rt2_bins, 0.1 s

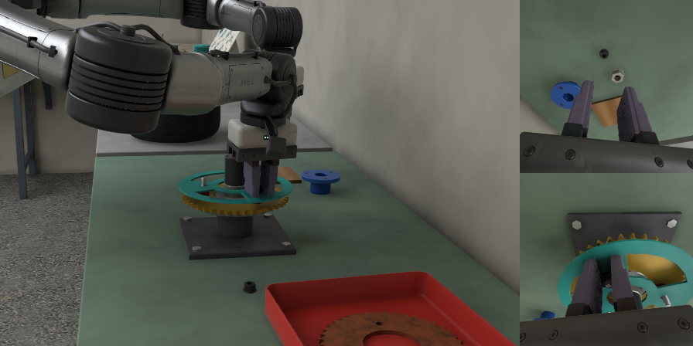R 493 -193 108, -2 7 -100, -95 -30 0, 14. L 534 45 162, 0 0 -100, -93 38 0, 30. Base. Camera 419 -1238 418, 7 96 -27, 100 -6 3

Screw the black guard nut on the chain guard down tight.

0 125 128 128 128 128 86 236 128 128 128 128 128 128 174 128 128 128
